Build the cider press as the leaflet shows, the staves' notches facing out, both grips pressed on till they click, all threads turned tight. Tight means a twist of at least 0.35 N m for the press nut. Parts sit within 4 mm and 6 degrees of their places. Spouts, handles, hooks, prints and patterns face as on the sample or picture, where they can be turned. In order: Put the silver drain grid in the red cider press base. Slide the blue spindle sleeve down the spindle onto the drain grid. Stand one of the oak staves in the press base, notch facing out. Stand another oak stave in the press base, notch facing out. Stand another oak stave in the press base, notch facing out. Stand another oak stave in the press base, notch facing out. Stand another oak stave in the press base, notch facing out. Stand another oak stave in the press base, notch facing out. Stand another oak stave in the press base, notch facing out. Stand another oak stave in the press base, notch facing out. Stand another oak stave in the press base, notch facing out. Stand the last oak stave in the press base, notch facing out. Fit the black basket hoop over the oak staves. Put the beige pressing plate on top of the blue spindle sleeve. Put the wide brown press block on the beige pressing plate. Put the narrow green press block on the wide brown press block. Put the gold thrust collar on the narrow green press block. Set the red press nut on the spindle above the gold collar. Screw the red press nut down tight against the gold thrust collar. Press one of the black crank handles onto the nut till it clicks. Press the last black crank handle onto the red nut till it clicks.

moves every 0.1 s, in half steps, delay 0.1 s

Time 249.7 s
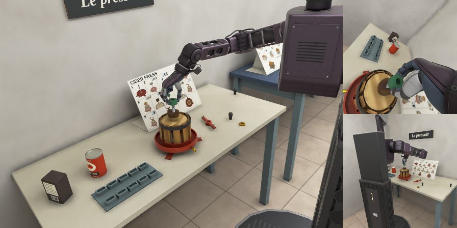C528 R492615496500600500404500472028t513517605i520558605m506558605r491536547l482535543e572572538

R501542496
R501530496
R500518498t501510498i499495499m500496498
R500506498t500503500i500498500m500499500
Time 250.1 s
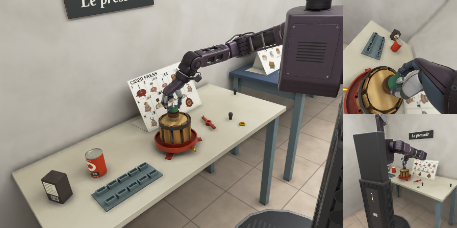C528 R493622496500600500404500472028t513517605i520558605m506558605r491536547l482535543e572576537

Rt500499500i500501500m500501500
Rt500497500i500503500m500503500
Rt500495500i500505500m500505500
Rt500491500i500510500m500511500r500500501l500500501
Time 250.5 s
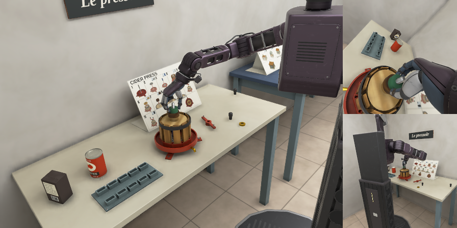C528 R492623496500600500404500472033t513515605i520561606m506560605r491536547l482535543e572576537

Rt500495500i500508500m500509500r500498505l500498505
Ri500505500m500505500r500499504l500499503
Rl501498503
Rt500501500r500499503l501499502
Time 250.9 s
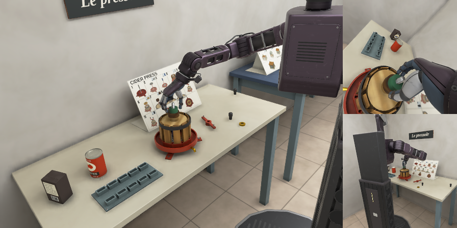C528 R492623496500600500404500472047t513509605i520569606m506569605r491535551l482533547e572576537

Rl501499502
Rr500499503
Rl500500501
Rl500500501
Rr500500501
Rl500500501
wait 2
R501500496
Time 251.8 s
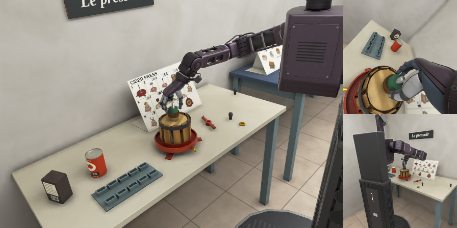C528 R492623496500600500404500472047t513510605i520569606m506569605r492533555l482532550e572576537

R503500496
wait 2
R500498498
hold
R500494498
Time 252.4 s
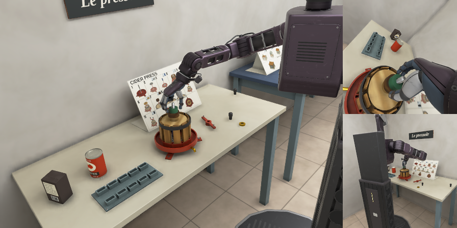C528 R493623496500600500404500472047t513510605i520569606m506569605r492533555l482532550e573576537

R502488498
R502472498
R499450496502500500500
R506434499504500501500
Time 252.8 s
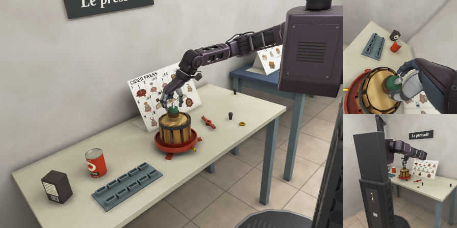C528 R493619496500600500404500472047t513510605i520569606m506569605r492533555l482532550e573575537

R518428502504498501500
R538442511502494502500e528464529
R561466522502492502500
R581494532502490500500
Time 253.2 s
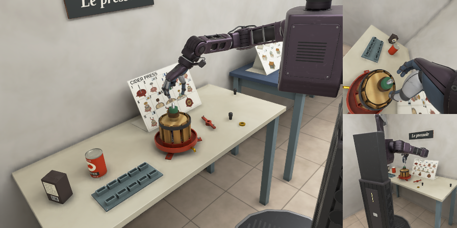C528 R498607498498600502405499470047t513510605i520569606m506569605r492533555l482532550e574569541

R596514538500488500500
R600522540500486500500
R604526541500486500500
R604524541500486500500
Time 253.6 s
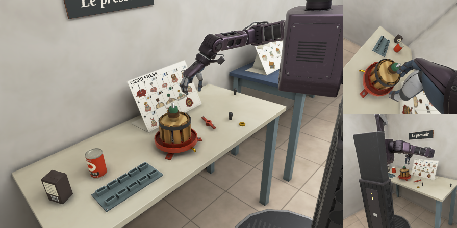C528 R517609506497600503407499462047t513510605i520569606m506569605r492533555l482532550e593567549

R604526541500486500500
R602528539500486500500
R600532540500486498500
R593542537498486498500
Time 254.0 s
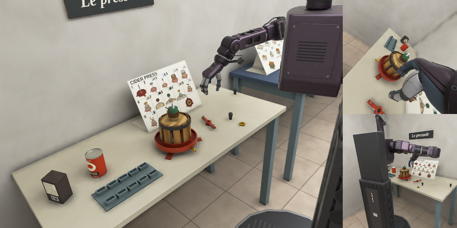C528 R537615515497600502412498453047t513510605i520569606m506569605r492533555l482532550e616564552

R584556530498484498500
R576572525498482498500
R567584520500482500500
R563592518500480500500
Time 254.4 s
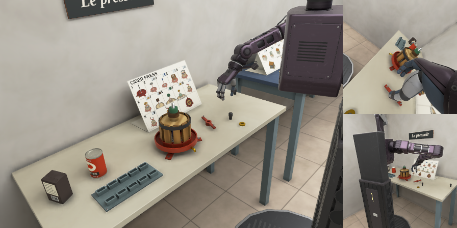C528 R554627521497600500417498444047t513510605i520569606m506569605r492533555l482532550e632560550

R561596516500480498500
R559592517498480498500
R554588513498482500500
R546574510500484500500
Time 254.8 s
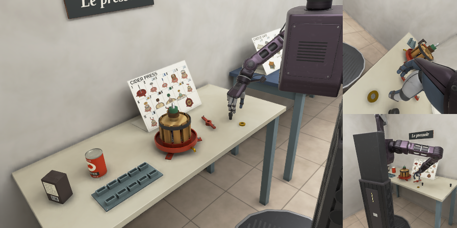C528 R566646525498600498426497433047t513510605i520569606m506569605r492533555l482532550e635562549

R533558508502488500500
R519538504
R508520501
R502508500500498500500
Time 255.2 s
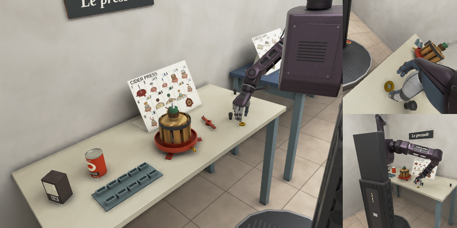C528 R573656526498600498430497428047t513510605i520569606m506569605r492533555l482532550e635567547

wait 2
R498498498
hold
R498500498
R498508498e492500503
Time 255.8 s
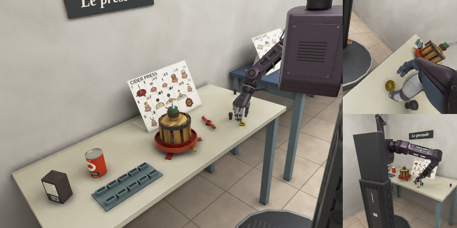C528 R573657526498600498431497428047t513510605i520569606m506569605r492533555l482532550e635568547

R498516498
R496524499
R498530496t500505500i500495500m500495500
R498526498
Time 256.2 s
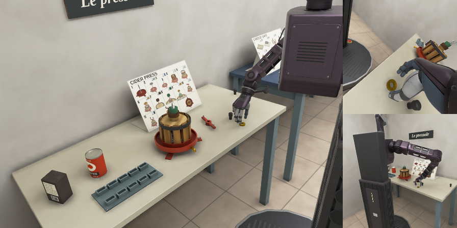C528 R572660526498600498431497428047t513510605i520569606m506569605r492533555l482532550e633569548

R500520498i500495500m500495500
Rt500504500i500494500m500495500
Rt500504500i500494500m500495500
R498502498t500504500i500493500m500495500
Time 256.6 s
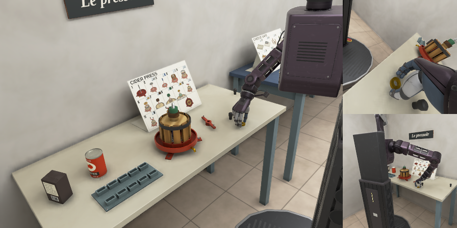C528 R572664526498600498431497428036t513514605i520563606m506563605r492533555l482532550e632572547

Rt500505500i500493500m500495500
Rt500506500i500493500m500495500
Ri500493500m500495500
Rt500507500i500499500m500495500
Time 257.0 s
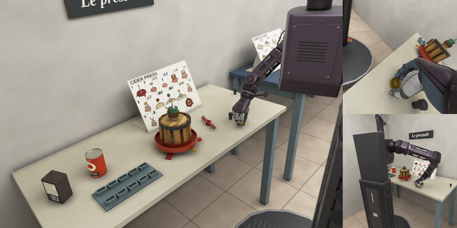C528 R572664526498600498431497428027t513516605i520555606m506556605r492533555l482532550e632572547

Rt500502499i499500499m500494500
Rt500505499i499496499m500499500
Rt500510498i499492498m500498498r500500499l501501499
Rt500513498m499497498r500500497l501500498
